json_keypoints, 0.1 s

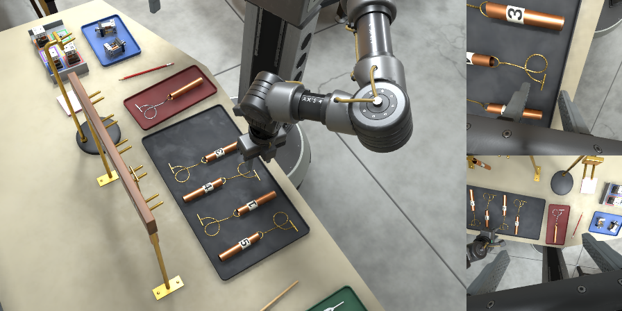R 457 -34 486, 0 0 -100, 0 -100 0, 110. L 390 259 67, 0 0 -100, -89 45 0, 44. Base. Camera 937 528 1080, -44 -28 -85, -59 81 4
{"right": {"points": [456.6, -34.4, 605.9, 456.4, 30.6, 485.9, 456.6, -99.4, 485.9]}, "left": {"points": [389.6, 258.3, 187.1, 361.4, 273.0, 67.0, 418.4, 244.3, 67.1]}, "base": [0.0, 0.0, 0.000]}

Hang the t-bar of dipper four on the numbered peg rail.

{"right": {"points": [456.8, -34.2, 605.7, 456.6, 30.8, 485.7, 456.8, -99.2, 485.7]}, "left": {"points": [394.4, 268.0, 176.9, 380.0, 275.7, 56.9, 409.4, 260.9, 56.9]}, "base": [0.1, 0.0, 0.000]}
